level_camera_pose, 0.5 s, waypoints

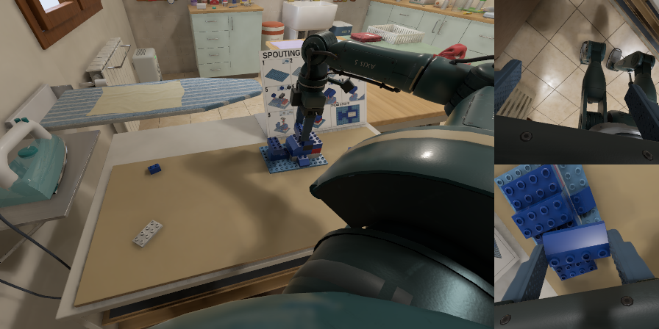R 155 349 529, -1 100 0, 5 0 -100, 62. L -391 182 -91, 0 100 0, 71 0 71, 110. Base. Head -45 43. Camera 1308, 0 68 74, 100 0 0
R539587382499600500505500400062 L402546227500600500571500571110 B500500500 E500500

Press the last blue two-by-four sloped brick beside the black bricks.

R553590393499600501522501403051
